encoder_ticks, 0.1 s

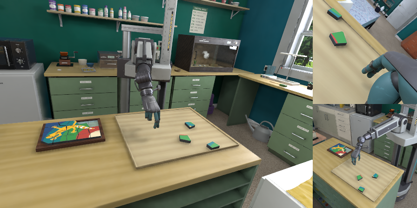R joints -7 77 27 20 -45 -34, 626 126 68, -1 -1 -100, 86 51 -1, 67, tips 15 6 122, 24 88 123, 7 88 123, -8 32 78, -18 32 70. Torso joints 703. Base. Camera 1405 136 490, -92 0 -38, -4 100 9
1972,2924,27,2274,1537,1658,67,15,6,122,24,88,123,7,88,123,-8,32,78,-18,32,70,703,0,0,2048

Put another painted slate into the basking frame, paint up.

1900,2921,18,2227,1562,1750,68,15,5,122,24,88,123,7,88,123,-8,32,77,-18,32,71,703,0,0,2048
